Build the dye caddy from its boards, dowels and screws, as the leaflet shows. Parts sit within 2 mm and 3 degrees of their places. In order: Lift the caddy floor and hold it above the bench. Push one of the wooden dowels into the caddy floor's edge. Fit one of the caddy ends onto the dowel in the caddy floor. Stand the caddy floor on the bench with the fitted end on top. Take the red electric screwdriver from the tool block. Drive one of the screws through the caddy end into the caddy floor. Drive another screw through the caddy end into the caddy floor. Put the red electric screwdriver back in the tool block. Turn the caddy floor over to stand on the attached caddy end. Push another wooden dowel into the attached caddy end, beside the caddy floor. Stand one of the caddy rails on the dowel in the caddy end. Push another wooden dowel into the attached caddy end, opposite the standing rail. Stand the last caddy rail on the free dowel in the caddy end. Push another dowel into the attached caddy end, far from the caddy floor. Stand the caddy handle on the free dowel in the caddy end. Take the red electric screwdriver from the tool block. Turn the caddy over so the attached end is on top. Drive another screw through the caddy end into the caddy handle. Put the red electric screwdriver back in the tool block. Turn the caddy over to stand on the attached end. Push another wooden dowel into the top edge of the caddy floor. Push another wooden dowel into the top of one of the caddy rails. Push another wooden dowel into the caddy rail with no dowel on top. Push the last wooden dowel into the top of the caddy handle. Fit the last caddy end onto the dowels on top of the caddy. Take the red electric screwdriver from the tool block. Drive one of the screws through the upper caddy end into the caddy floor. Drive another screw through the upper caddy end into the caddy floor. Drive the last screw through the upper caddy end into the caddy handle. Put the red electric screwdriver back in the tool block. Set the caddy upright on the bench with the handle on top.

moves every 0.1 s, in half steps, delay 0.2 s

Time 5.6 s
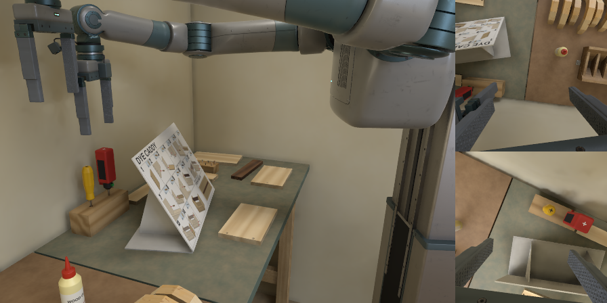C517 R414553475500600500508500600128e479495531 L409526434500600500492500400128e467470373

hold
hold
hold
R507490510
R516486525
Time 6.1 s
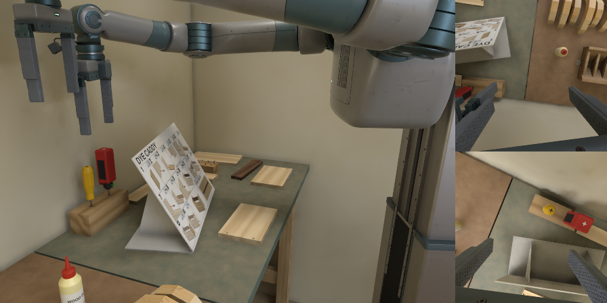C517 R414553475500600500508500600128e479495530 L409526435500600500492500400128e467470372

R530486557500502500500
R544492588503504500500
R557500618
R567504635503504500500e555512621
R572506644501504498500e567510628
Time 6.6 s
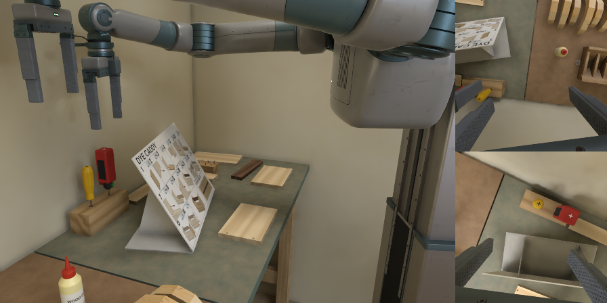C517 R419551486500600501510499600128e481495539 L409526434500600500492500400128e467470372

R575506646501504498500e573508622
R574506645501504498500e579508614
R574506645501504498500e586506609
R572504644502504497500e591500603
R574504645
